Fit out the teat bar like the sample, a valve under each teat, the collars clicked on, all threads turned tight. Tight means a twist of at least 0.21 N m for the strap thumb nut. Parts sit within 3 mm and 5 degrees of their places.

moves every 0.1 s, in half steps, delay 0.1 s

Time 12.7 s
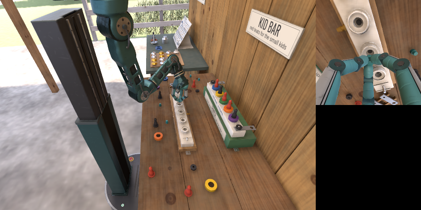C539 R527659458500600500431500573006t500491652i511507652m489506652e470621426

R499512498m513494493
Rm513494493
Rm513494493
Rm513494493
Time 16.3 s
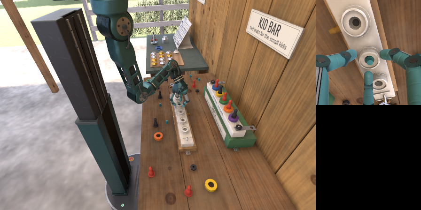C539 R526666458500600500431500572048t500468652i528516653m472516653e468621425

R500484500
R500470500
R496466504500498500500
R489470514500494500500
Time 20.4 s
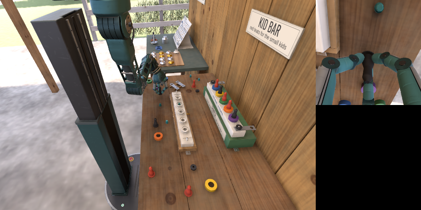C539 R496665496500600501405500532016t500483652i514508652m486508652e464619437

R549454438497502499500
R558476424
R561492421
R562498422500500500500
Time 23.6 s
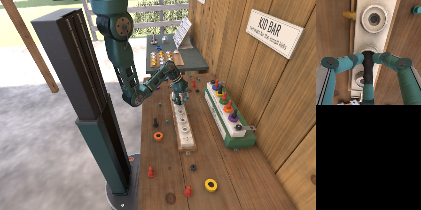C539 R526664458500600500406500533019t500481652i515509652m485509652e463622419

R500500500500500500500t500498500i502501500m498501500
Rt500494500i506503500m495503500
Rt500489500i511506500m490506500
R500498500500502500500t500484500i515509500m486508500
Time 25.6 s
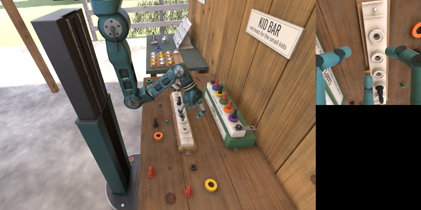C539 R536646403500600501419499558069t500456652i537521652m463521652e465622416

R518502393498516501500
R518500393498516501500
R520500392497516499500
R519500395499516498500
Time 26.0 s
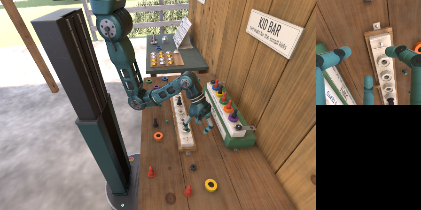C539 R540646380500600500426499568069t500456652i537521652m463521652e473621411

R519502395499514498500
R518506393497514499500
R517520395498516501500
R517538403498516501500
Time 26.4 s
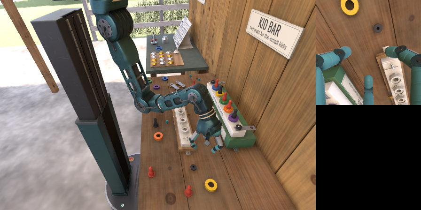C539 R544648356500600501435499576070t500456652i537521652m463521652e482618401

R516554412497514499500
R516566419497512499500
R513574431499510498500
R510574448499508498500
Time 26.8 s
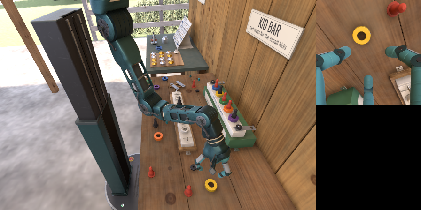C539 R547662338500600501442499581070t500456652i537521652m463521652e487614393

R506560472
R504538489
R502518499497500499500
hold
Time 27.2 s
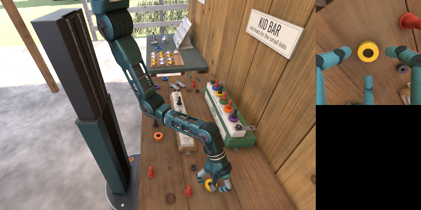C539 R548671333500600500444500583070t500456652i537521652m463521652e488613391

hold
hold
R501522502t500502500i498499500m502499500
R501542502t500504500i496498500m504498500
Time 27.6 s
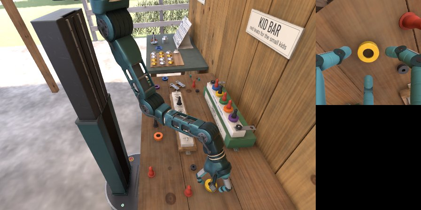C539 R548673334500600500444500583069t500457652i537521652m463521652e488613391

R501546502t500504500
R501538502t500505500i496498500m504498500
R500524500500498500500t500504500i496498500m504498500
Rt500504500i496498500m504498500
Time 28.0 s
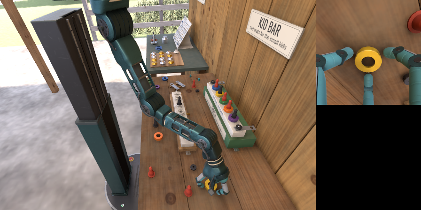C539 R548681334500600500443500582059t500462652i533519652m467519652e488613391

Rt500504500i496498500m504498500
R498498501500502500500t500504500i496498500m504498500
R499500503500500500500t500504500i496498500m504498500
Rt500504500i496498500m504498500
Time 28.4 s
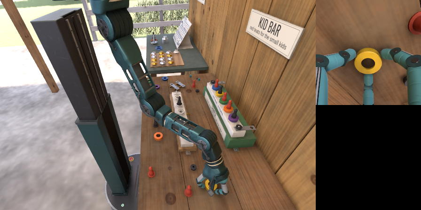C539 R548681334500600500443500582049t500467652i528516652m472516652e488613391

R500500500t500504500i496498500m504498500
R500496500500502500500t500507498i491495497m509495497
R500484500t500523490i471484484m529484484
R501466502t500536480i457475467m543475467
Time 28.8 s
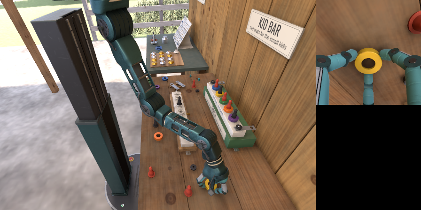C539 R548680334500600500444500583044t500469652i526515652m474515652e488613391

R499436507t500540476i454473461m546473461
R496414520500498500500m545474463
R493410539500496500500
R489414559500494500500
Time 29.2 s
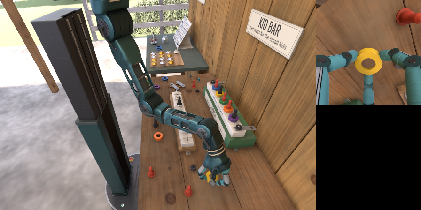C539 R547663338501600500442501582042t500471651i526515651m475514651e486615394

R487420573501492502500t500538477
R485430583501492502500
R484448593501492502500
R483466600503490501500
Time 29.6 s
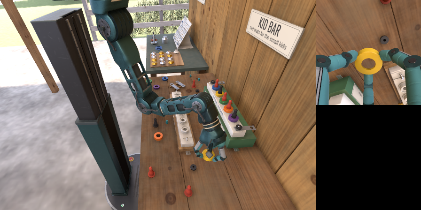C539 R544648356501600499438501578042t500471651i526515651m475514651e481618402

R483484606503490501500
R482496607501490502500
R481500610501490502500
R481502610503490501500
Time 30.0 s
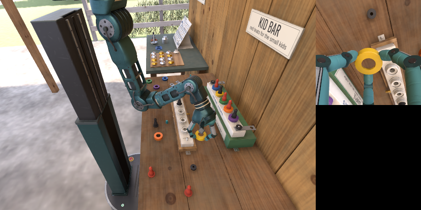C539 R540645380500600499432501573042t500471651i526515651m475514651e473621411

R483502609503488501500
R482502607501488502500
R482500607501490502500
R482500607503490501500
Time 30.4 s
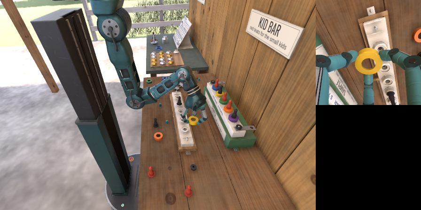C539 R535645404500600499426501567042t500471651i526515651m475514651e466622416

R483500609502490499500
R484502608502490499500
R483502606503490501500
R483500609501488502500
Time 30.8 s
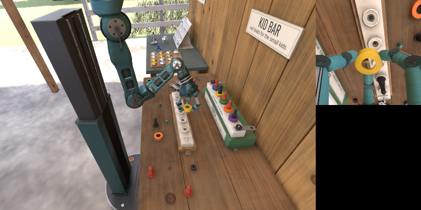C539 R531645428501600499421501561042t500471651i526515651m475514651e464622418

R483500609501488502500
R483500606503490501500
R484500595503492501500
R486500580503492501500
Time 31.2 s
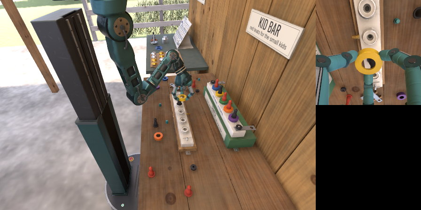C539 R527645450500600499416501555042t500471651i526515651m475514651e469621424

R491500554
R495504527501498502500
R500510509
R501516502
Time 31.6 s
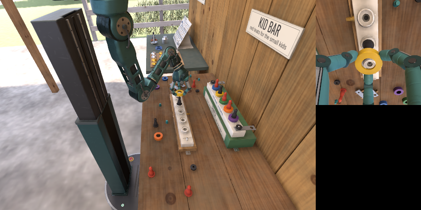C539 R526646458500600500415500553042t500471651i526515651m475514651e470620427

hold
Rm544475464
R500500500
hold
R500504500
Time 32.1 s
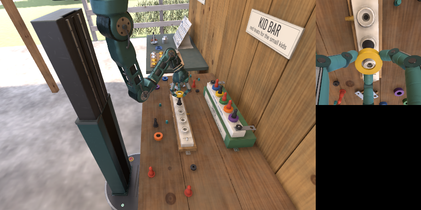C539 R526648458500600500415500553042t500471651i526515651m475514651e470621426

R502520499
R502538499
R500550500
R500556500
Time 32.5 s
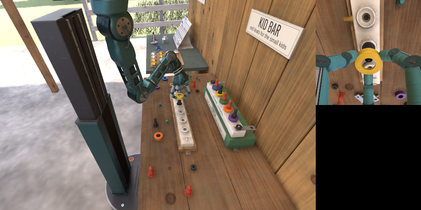C539 R526655458500600500415500553042t500471651i526515651m475514651e468621424

R500552500
R499544498
R500534500m545476464
R500528500m545476464
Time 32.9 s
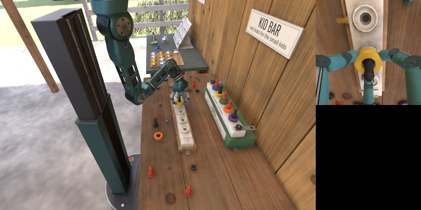C539 R526665458500600500415500553042t500471651i526515651m475514651e466621422

R500526500m545476464
R500524500i454473461m545476464
R500522500m545476464
R500526500i454473462m545476465
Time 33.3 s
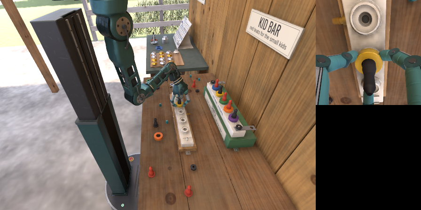C539 R526669458501600500415500553042t500471651i526515651m475514651e465621422

R500528500i455474463m544474463
R500528500
R500518500
R500508500
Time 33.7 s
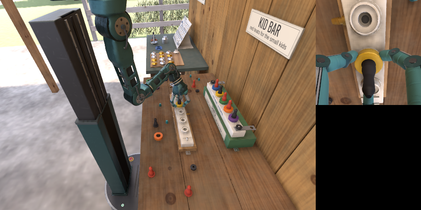C539 R526669458501600500415501553041t500471650i526515650m476514650e465621422

R500500500
R500494500
R500492500
R500492500
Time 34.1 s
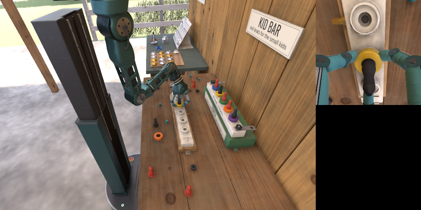C539 R526668458500600500415500553042t500470651i526515651m476514651e465622422

R500492500
hold
hold
hold
R500500500t500521491i473484486m526485486
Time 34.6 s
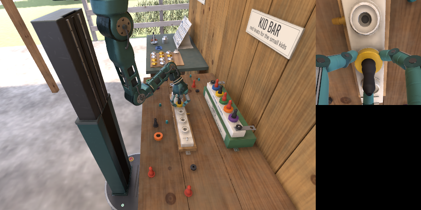C539 R526668458500600500415500553042t500470651i526515651m476514651e465622422

R500504500500498500500t500499500i499500500m501500500
Ri501500500m499500500
R500500500500498500500t500499500
Rt500499500i501500500m499500500
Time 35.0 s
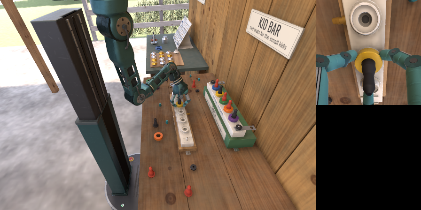C539 R526668458500600500415500552047t500468651i528516652m473515651e465621422

R500500500501500497500t500498500i501501500m499501500
R497490499505502491500t500494500i505503500m494504500
R496476497510502484500t500493501i506504501m493504501
R496456497513500480500t500496501
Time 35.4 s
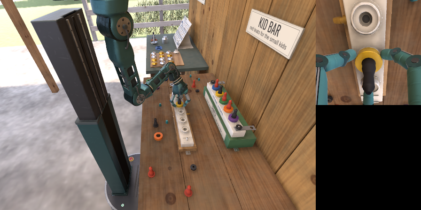C539 R526667458505600502415503553054t500464651i531518652m470517652e462622419

R496440497513502480500t500498501i502501501
R497430499516510479500
R498426501522522478500
R497430504530540480500
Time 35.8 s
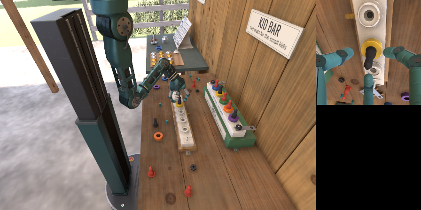C539 R526653458521597513419510558062t500461652i534520653m466520652e458622415

R497438513539556483500
R497456526550566489500
R496476542560570495500
R495492558571568503500
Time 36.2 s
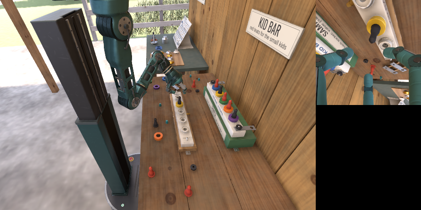C539 R526641463542586530452492587061t500461652i534520653m466520652e459622415

R495500572578564508500
R497502575579558519500
R496502578579554530500
R496500578572552542500
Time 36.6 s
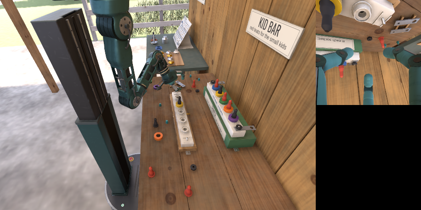C539 R525640479554566552498440580061t500461652i534520653m466520652e459622417

R497502580564548553500
R499506583553548561500
R499512583543548568500
R501524582527552576500
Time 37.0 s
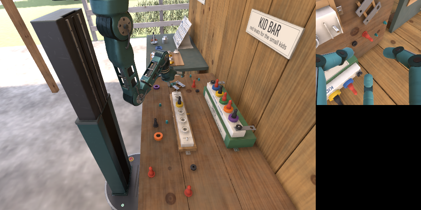C539 R524641497550563560552423538061t500461652i534520653m466520652e468621426

R501534580510554580500
R501544575497556575500
R501550573489558568500
R499556570485562561500
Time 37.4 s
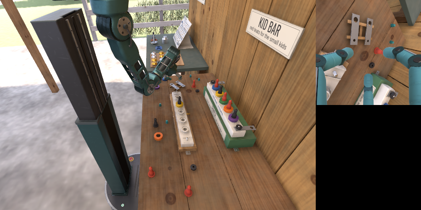C539 R523650514531583545593464502061t500461652i534520653m466520652e482614442

R500558563482564554500
R502556550475556544500
R503550537472544534500
R503538523474528524500
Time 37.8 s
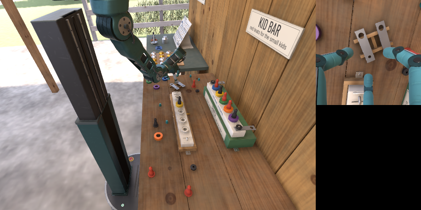C539 R522663525512597519593496463061t500461652i534519653m466520652e492603458

R503522510475512517500
R504512503478506513500
R502506499488502508500
R499502498496500502500
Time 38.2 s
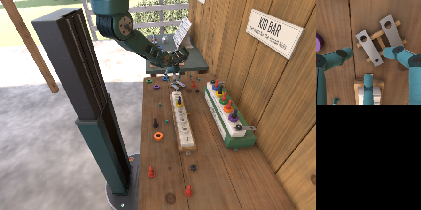C539 R522668527500600500589500454061t500461652i534519653m466520652e500590469

hold
hold
R500498500
Re497514495
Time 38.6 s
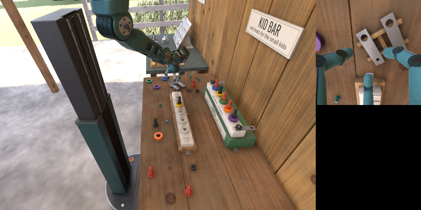C539 R522668527500600500589500454061t500461652i534519653m466520652e500590469

Re496530493
Re494540492
Re494544492
Re496544493
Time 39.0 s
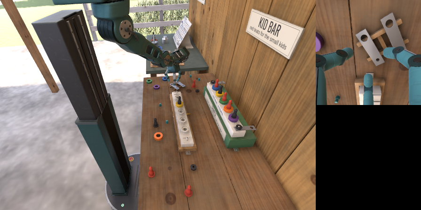C539 R522668527500600500589500454061t500461652i534519653m466520652e498598467

Re497542495
Re498538496
R500500500e499532498
Re500524500
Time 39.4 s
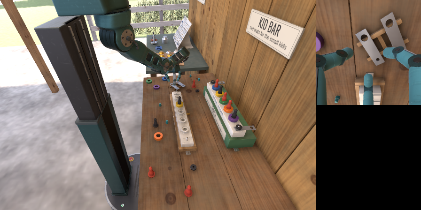C539 R522668527500600500589500454061t500461652i534519653m466520652e498607466

hold
hold
hold
hold
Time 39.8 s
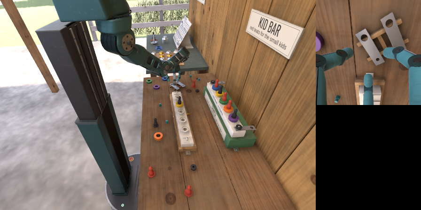C539 R522668527500600500589500454061t500461652i534519653m466520652e498608466

R500504500i499499500
R499520498m501500500
R499534498t500511497i485491495m514492496
R499536498t500502500i498499500m502499500
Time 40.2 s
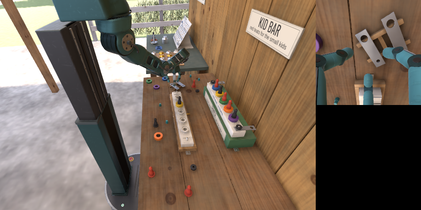C539 R522672527500600500589500454056t500463652i531518652m468518652e498608466

R499530498t500508499i490494497m510494498
R496526497t500498502i505503502m496502502
R496522497
R493518495t500497501
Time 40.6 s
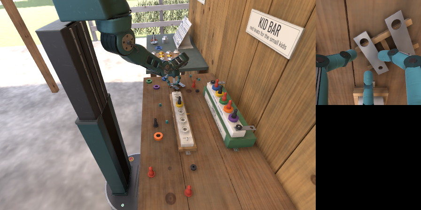C539 R522678526500600500589500454049t500466652i528516652m472516652e498608467

R491512495
R488508493
R487502491
R489500492
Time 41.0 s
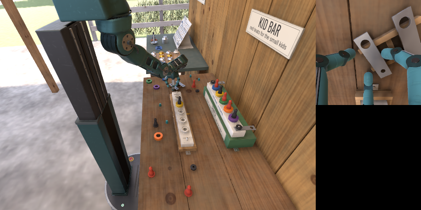C539 R519680525500600500589500454053t500465652i531518653m470517653e496611464

hold
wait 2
Rt500505500i495497500m504497500
hold
Rt500505500m505497500
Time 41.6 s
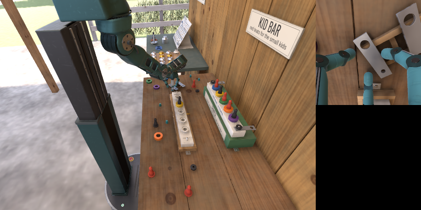C539 R519680524500600500589500454050t500467652i529517653m471517653e495611464

Rt500505500i495497500m505497500
Rt500505500i495497500m505497500
Rt500505500i495497500m505497500
Rt500505500i499499500m505497500
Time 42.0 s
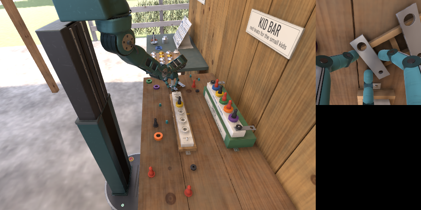C539 R519680524500600500589500454037t500473653i524514653m477513653e495611464

Rt500505500m501500500
Rt500506500i500500499
Rt500506500
Rt500502499i494496498m505497498
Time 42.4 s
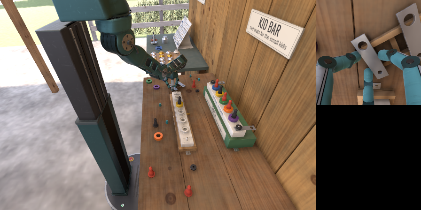C539 R519680524500600500589500454034t500478653i525515653m479512653e495611464

Rt500504497i488493496m509495496
Rt500507496i484491494m513492495
Ri485492494m511494495
R500494500509500496500i486492494m509495496
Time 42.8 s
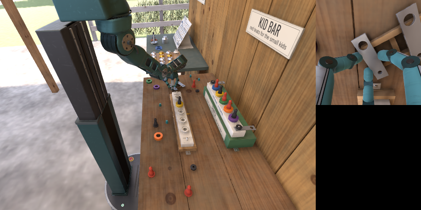C539 R519680524500600500589500454028t500480652i524514653m483510651e495611464

R500484500523500488500m507497497
R498466496531492482500t500505498m507497498
R498442492537482475500m507497498
R499428489535466467500m507498497
